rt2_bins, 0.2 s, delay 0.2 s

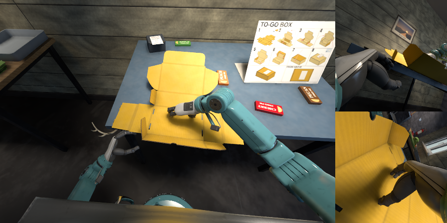R 501 -38 817, 36 1 -93, 3 100 2, 80, tips 15 0 124, 21 95 125, 4 95 125. L 385 169 765, 35 -93 -11, -83 -25 -49, 48, tips 15 -15 125, 21 -78 125, 4 -78 124. Base. Head 4 54. Camera 150 5 1325, 59 4 -81, 7 -100 0

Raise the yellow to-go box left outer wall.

0 128 128 128 128 128 128 52 128 128 128 129 127 129 128 128 128 133 125 147 135 141 104 103 128 129 128 129 125 128 128 125 128 128 128 128 128 128
